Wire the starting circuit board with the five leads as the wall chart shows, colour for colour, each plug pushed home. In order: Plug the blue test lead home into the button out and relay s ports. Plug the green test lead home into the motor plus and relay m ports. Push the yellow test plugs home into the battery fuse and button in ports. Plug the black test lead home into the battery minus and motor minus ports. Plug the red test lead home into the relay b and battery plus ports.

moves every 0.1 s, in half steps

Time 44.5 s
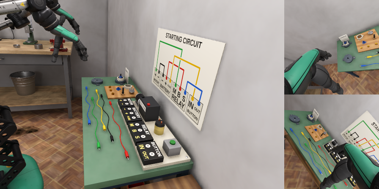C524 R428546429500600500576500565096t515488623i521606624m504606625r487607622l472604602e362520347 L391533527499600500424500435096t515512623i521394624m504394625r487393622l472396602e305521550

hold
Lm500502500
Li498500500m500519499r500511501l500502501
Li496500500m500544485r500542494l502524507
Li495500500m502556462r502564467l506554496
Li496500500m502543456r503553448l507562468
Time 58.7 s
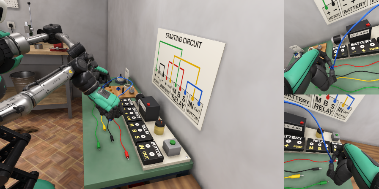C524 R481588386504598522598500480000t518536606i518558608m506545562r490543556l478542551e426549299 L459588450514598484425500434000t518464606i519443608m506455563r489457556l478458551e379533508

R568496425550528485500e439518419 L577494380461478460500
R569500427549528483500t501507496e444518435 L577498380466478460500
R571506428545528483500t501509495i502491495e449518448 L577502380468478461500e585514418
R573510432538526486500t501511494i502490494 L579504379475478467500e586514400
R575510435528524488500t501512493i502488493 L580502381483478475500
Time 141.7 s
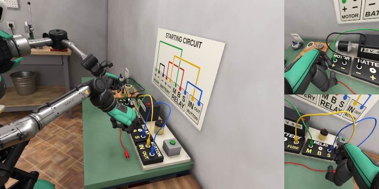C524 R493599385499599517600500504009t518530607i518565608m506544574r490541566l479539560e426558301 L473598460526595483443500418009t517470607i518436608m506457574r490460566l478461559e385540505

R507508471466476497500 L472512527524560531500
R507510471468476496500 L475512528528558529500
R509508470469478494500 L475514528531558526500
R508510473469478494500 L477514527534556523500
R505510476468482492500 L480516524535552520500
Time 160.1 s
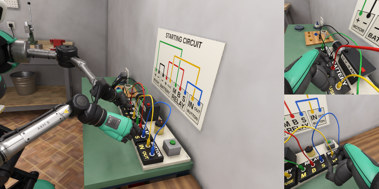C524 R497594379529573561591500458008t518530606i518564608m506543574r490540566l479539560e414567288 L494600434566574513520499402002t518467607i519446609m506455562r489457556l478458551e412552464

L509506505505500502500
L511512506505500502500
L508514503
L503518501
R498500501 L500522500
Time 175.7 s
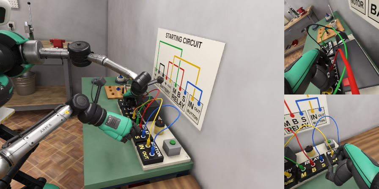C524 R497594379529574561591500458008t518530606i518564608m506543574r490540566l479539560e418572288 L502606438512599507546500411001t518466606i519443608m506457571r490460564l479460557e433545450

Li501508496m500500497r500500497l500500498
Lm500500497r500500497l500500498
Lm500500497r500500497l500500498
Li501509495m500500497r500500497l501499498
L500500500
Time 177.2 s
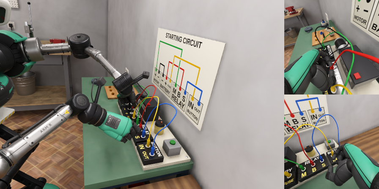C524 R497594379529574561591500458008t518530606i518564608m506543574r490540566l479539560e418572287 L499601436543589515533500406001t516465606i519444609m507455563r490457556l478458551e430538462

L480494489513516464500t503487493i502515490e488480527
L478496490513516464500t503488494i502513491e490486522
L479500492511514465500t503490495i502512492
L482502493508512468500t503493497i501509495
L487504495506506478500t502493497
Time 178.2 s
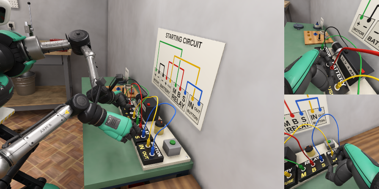C524 R497594379529574561591500458008t518530606i518564608m506543574r490540566l479539560e418572288 L494600434572568515520500402001t516465606i520444609m507455563r490457556l478458551e428535467

L515504504503500507500
L515506504
L510510502
L505516502
L500520500
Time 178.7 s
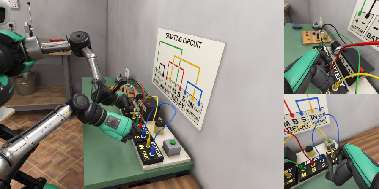C524 R497594379529574561591500458008t518530606i518564608m506543574r490540566l479539560e418572288 L497603435570570516520502402001t516465606i520444609m507455563r490457556l478458551e428536466

L500514500
hold
Lt502492496i501509494
Lt502490495i501511493
Lt502489494i501512492
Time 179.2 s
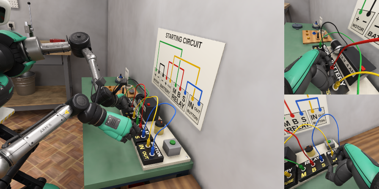C524 R497594379529574561591500458008t518530606i518564608m506543574r490540566l479539560e418572288 L497604435570570516520502402001t516465606i519444609m507455563r490457556l478458551e429537465

Lt502487494i501513491
L500504500t503485493i502515490
L498510501t502490496i499510493
L498514501t502489495i499512492
L500514500t503487493i502514491
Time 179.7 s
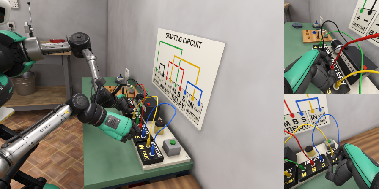C524 R497594379529574561591500458008t518530606i518564608m506543574r490540566l479539560e418572288 L497606435570570516520502402000t517465606i522444609m507455563r490457556l478458551e429538465

Lt502485492i502515490
Lt502484491i500515490
L500504500
Li503516489
hold
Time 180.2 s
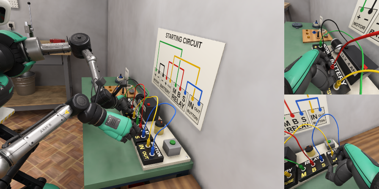C524 R497594379529574561591500458008t518530606i518564608m506543574r490540566l479539560e418572288 L497607435570570516521502402001t517465606i519444609m507455563r490457556l478458551e429538465

hold
L500500500t501491496i501510495
L500496500t500499500i500501500
L501492497t500501500i500499500
L501490497498502501500t500502500i500498500
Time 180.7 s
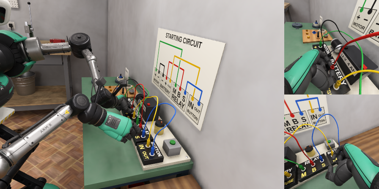C524 R497594379529574561591500458008t518530606i518564608m506543574r490540566l479539560e418572288 L497606435570570516520502402003t517466607i518442610m507455563r490457556l478458551e429538465

L502488499496500506500t500503500i500498499
L502488499493500509500i500498499
Lt500505501i499493499m500501504r500501502l500501501
Lt500502500i499494499m500502507r500502506l501502505
Li499496499m500502508r500502504l500501503
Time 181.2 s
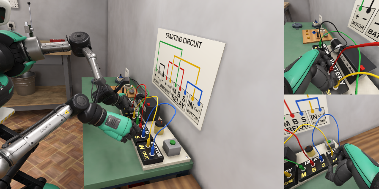C524 R497594379529574561591500458008t518530606i518564608m506543574r490540566l479539560e418572287 L497604434567573513520500402009t517471607i518436608m507457568r490458559l478460554e428537466

Lt501499499m500500506r500503504l501502506
L498498501t501497500i501503500m500499505r500501506l500501505
L500492500t501495500i501505500
L501486502
L501488502501500502500t500497500i500505500
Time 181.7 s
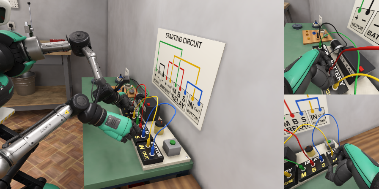C524 R497594379529574561591500458008t518530606i518564608m506543574r490540566l479539560e418572288 L498603435567573514520500402003t518466607i519440608m507456574r490460566l478461559e428536467

Li500505500
Lt499499500i500505500
Lt500498500i501505500
L499502498t500500499i500502499
Lt501496497i501504497m500500498r500500498l501500498
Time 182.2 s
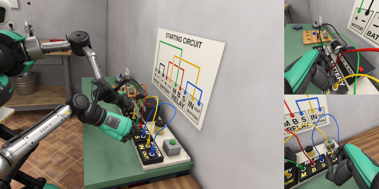C524 R497594379529574561591500458008t518530606i518564608m506543574r490540566l479539560e418572288 L497603435566574514520500402001t518466607i519444609m507456574r490460566l478461559e428536467

L500506500t501493495i501506495m500500497r500500497
L500508500l501499497
L500514500t501491496i502508496m500500497r500500497
L500522500t500491496m500500497r500500497l501500498
L502526499m500500497l500500498
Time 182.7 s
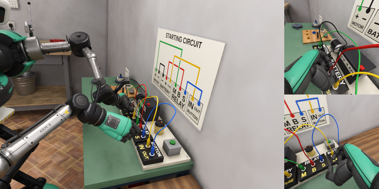C524 R497594379529574561591500458008t518530606i518564608m506543574r490540566l479539560e418572288 L498605434567573514520500402001t519465606i520444608m507456569r490460561l479460556e428537466

L501532502m500500497r500500497l500500498
L502528504
Lm500500497r500499497l500499498
L501508502498500501500
Lt501493497m500500497r500499498l500499498
hold
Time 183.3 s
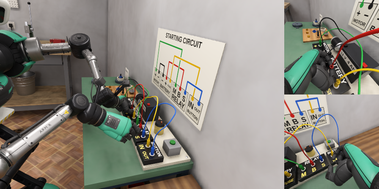C524 R497594379529574561591500458008t518530606i518564608m506543574r490540566l479539560e418572287 L497607434566573514521501402000t518464605i520443609m507456564r490459558l478459552e429539465

Lt501495498i500507496
L503506501t500499499i500502499m500500501l500500501
L503504501t500501500i500499500r500500501
L501502502t500502500i500498500
L501500502t500503501i500498500
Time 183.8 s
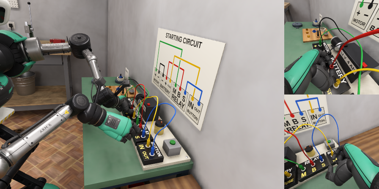C524 R497594379529574561591500458008t518530606i518564608m506543574r490540566l479539560e418572288 L497607434566574514520501402001t517465605i520442609m507456565r490459558l478459553e429539465

Lt500504501i500497500
L502498504t500507501i499492499m500500503r500501502l500501501
L499488503t500508502i499491499m500501506l501502503
L499480503t501508501m500500506l500501503
Lt501506501i498494500m500500506r500500502l500500503
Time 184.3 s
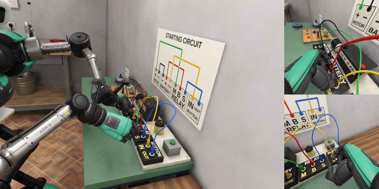C524 R497594379529574561591500458008t518530606i518564608m506543574r490540566l479539560e418572287 L497605434566574514520500402013t517474606i519435607m507456571r490460560l478460556e429538466

Lt501502500r500500502l500500503
Lt500497500i497498500
L499500503t500495500r500500502
Li498499501r500500502l501500501
L499494503t500496500i500503501m499500501r500500504l501501501
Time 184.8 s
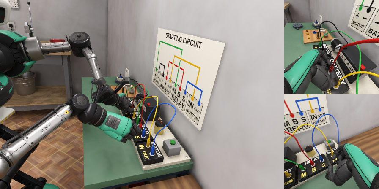C524 R497594379529574561591500458008t518530606i518564608m506543574r490540566l479539560e418572287 L497605434566574514520500402011t517471607i517434607m507456573r490460563l479460559e429537466

L500486504t500497500i500504501
L502484504i501505500m500500501
Lt500498500i501505500
Lt500498500i501505500
Lt500498500i500505500
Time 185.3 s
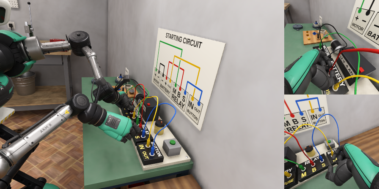C524 R497594379529574561591500458008t518530606i518564608m506543574r490540566l479539560e418572288 L497602435566574514520500402003t517467607i519441608m507456574r490460566l479461559e428536467

Lt500498500i500505500
L500502500t500497500i500505500
L500504500t500497500i501505500
L500506500t500501500i500503500
L498512501t500498498i500503498m500500499r500500499
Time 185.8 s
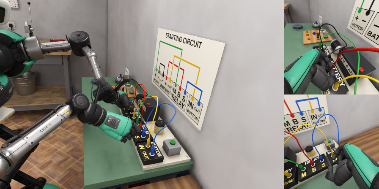C524 R497594379529574561591500458008t518530606i518564608m506543574r490540566l479539560e418572288 L497603435566573514520500402000t517466607i519446608m507456574r490460566l479461559e428536467

L500520500t501494496i501504497m500500497r500500497l500499498
L500530500t501491495i501505497l501500497
L499540498m500500497r500500497
L499542498i501506499m500500497r500500497l501500497
L501540497m500500497
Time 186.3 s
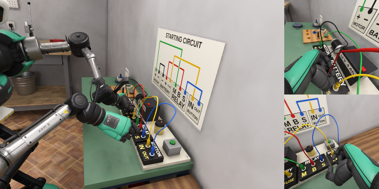C524 R496594379529574561591500458008t518530606i518564608m506543574r490540566l479539560e418572288 L497605435567573514521500402000t521466606i520447603m507456570r491460562l479461556e428538467

Lm500500497r500500497l500500498
Lm500500497r500500497l500500498
hold
Lm500500497r499499497l500499498
Rt499495500i499504500 L500524496t497493497i499504502r499499499
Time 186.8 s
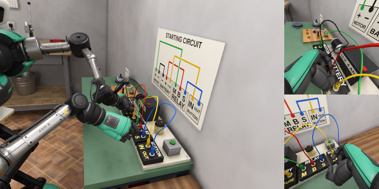C524 R496594379529574561591500458008t518530606i518564608m506543574r490540566l479539560e418572288 L497606435567573514521500402000t521466606i521447603m507456566r490460558l479460553e429538467

Rt499489501i499510499 L500512496t497500500i499497504m500500502r500500502l500500501
R504500498t499488502i499510500 L502500495t496510501i498484505m500500506r500500506l500501506
R498496496500496500500t499492501 L500488496t496514500i497478504m500500509r500500505l500501504
R492492492498492501500t499497499 L492474497500504500500t497512499i497477503r500500504l500500503
R484488487494488502500i500501500 L470454496500514500500t498509500i496482500r500500502l500500502
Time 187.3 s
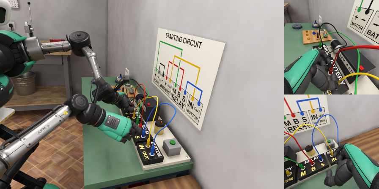C524 R496593378526574561592500461026t516518607i516575608m506544574r490540566l479539560e417572286 L496602434566574512518500402023t517479606i517426607m507456574r490460564l478461557e428536467

R475482487493484503500 L444448500501528502500t499504500i497488500r500500502
R470478485492484501500 L421454514500548504500i499498500r500500502
R471480482490484502500 L411466532501564508500i500504500l501500501e402458622
R470480480491482504500 L409470548503570512500i501506500
R472480481491482504500 L415472556503568512500
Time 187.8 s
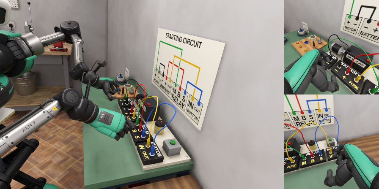C524 R488588373515580559597500475026t516519606i516575608m506544574r490540566l479539560e413567280 L476591441559578482470501405027t516482606i516423607m507456574r490460566l479461559e408527493

R475482482492486501500 L425474554502562510500e331540618
R476486484492486501500 L434476550504556509500i500501500e329572593
R478490483492488501500 L451482538503544507500e358584561
R478496483493488503500 L475492522502524504500
R484496487494492502500 L494498507501508502500
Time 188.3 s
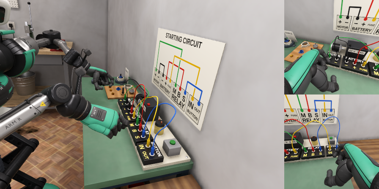C524 R481585369508584554599500486026t516519606i516575608m506544574r490540566l479539560e409563275 L463587449545581463437500422026t516482606i516425607m507456574r490460566l479461559e372542514

hold
hold
hold
L499500503
hold
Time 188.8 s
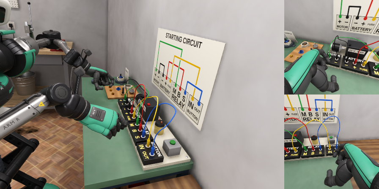C524 R481585369507584554599500487026t516519606i516575608m506544574r490540566l479539560e409563275 L463587450544582463437500422026t516482606i516425607m507456574r490460566l479461559e372542514

hold
hold
hold
hold
hold
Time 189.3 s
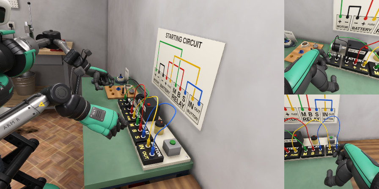C524 R481585369507584554599500487026t516519606i516575608m506544574r490540566l479539560e409563275 L463587450544582463437500422026t516482606i516425607m507456574r490460566l479461559e372542514

hold
hold
hold
hold
hold
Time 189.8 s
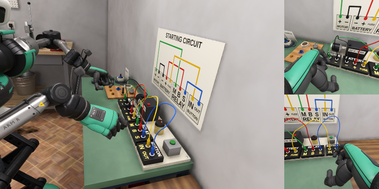C524 R481585369507584554599500487026t516519606i516575608m506544574r490540566l479539560e409563275 L463587450544582463437500422026t516482606i516425607m507456574r490460566l479461559e372542514

done
